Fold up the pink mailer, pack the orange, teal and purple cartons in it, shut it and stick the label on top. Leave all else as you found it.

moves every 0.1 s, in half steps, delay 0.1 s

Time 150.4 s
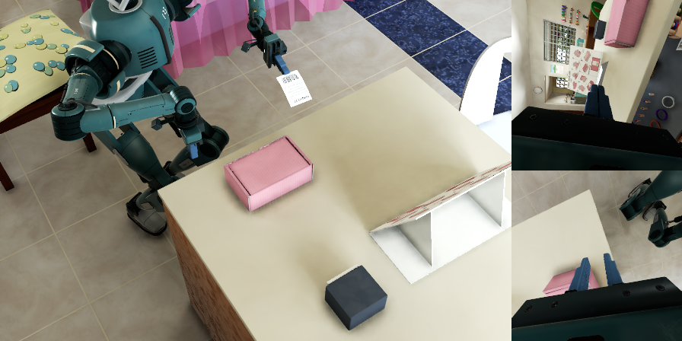C552 R442855550500600500456500590026e377787519 L510849628544517412493598516000e474814748

B495496538
B496496531
B497497523
B498498515
hold
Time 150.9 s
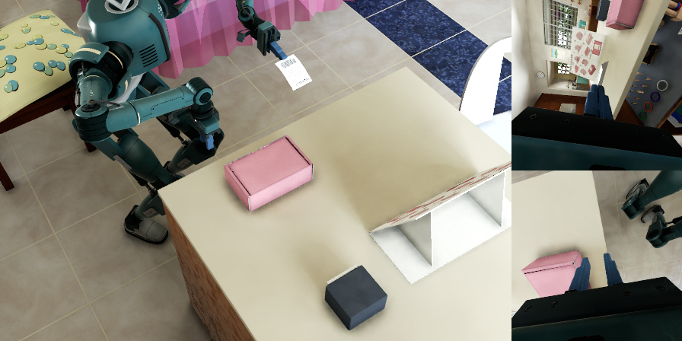C552 R450855557500600500446500584026e387787519 L509849642553517417491598515000e462814756

hold
hold
hold
hold
R536490487 L491500457
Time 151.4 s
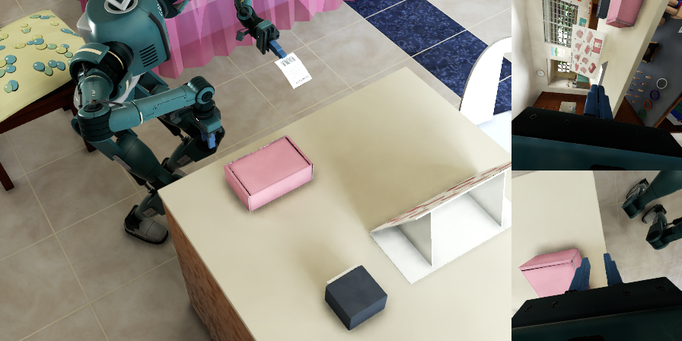C552 R451855558500600500445500584026e388787519 L509849643554517418491598515000e460814757

R572482476500502500500 L480500414
R587480471 L476504396500502500500
R585480470500502500500e531498511 L477502398e575492404
R587478469500502500500e559492530 L475500399e568492395
R587480471e566490536 L477500398e557496392
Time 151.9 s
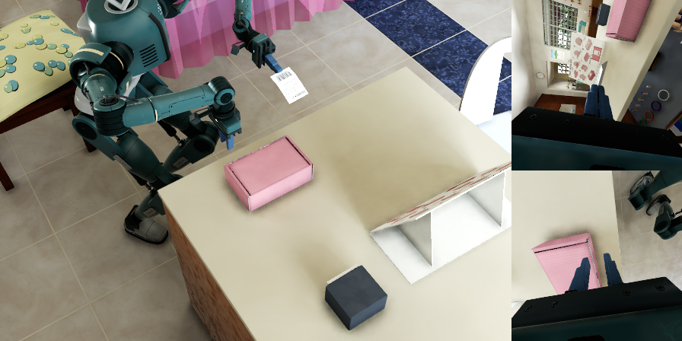C552 R468851552500600500446500584026e399786523 L504849623554517417491599514000e476813740

R587478471500502500500 L477502400500502500500e547502393
R587478469 L475502399e538502392
R589478468 L475502399e528502389
R582480473499502498500 L475500399501502502500e519504392
R549488483 L476500401e510504396
